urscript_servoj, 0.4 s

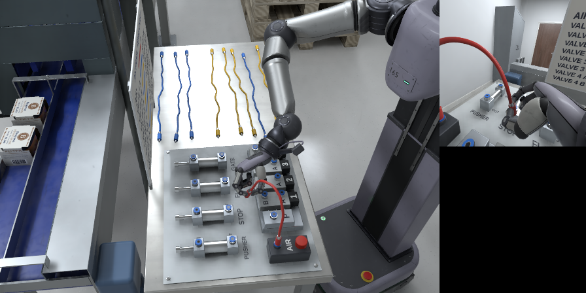R joints 71 33 82 100 5 49 -44, 577 52 88, 34 62 -71, 93 -32 17, 1, tips 14 29 89, 17 48 91, 5 38 52, -9 36 47. Torso joints 844. Base. Camera 884 559 893, -29 -62 -73, -91 42 -1
servoj([1.2390, 0.5788, 1.4341, 1.7418, 0.0863, 0.8471, -0.7707])
rq_move(252)
set_thumb([0.014, 0.029, 0.089])
set_index([0.017, 0.048, 0.091])
set_middle([0.005, 0.038, 0.052])
set_ring([-0.009, 0.036, 0.047])
set_torso([0.844])
set_base([0.000, 0.000, 0.0000])

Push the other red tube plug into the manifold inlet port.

servoj([1.1622, 0.4953, 1.5085, 1.8086, 0.0953, 0.9191, -0.6603])
rq_move(255)
set_thumb([0.017, 0.041, 0.083])
set_index([0.018, 0.035, 0.083])
set_middle([0.005, 0.037, 0.053])
set_ring([-0.009, 0.037, 0.047])
set_torso([0.845])
set_base([0.000, 0.000, 0.0001])
